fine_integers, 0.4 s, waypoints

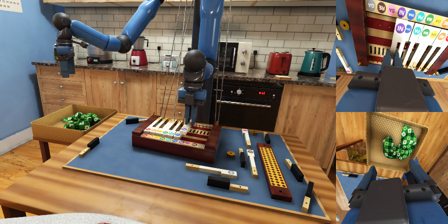R 622 -159 227, 0 0 -100, -50 -87 0, 94. L 351 396 105, 0 0 -100, 52 -85 0, 11. Base. Camera 886 913 401, -60 -73 -33, -78 63 3
62243,-15919,22720,30327,-8151,-62,9400,35080,39582,10502,30236,8502,12,1149,0,0,0

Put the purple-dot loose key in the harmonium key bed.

62238,-15926,22726,30328,-8151,-59,9400,34954,39493,10431,30213,8584,16,601,9,-4,-1
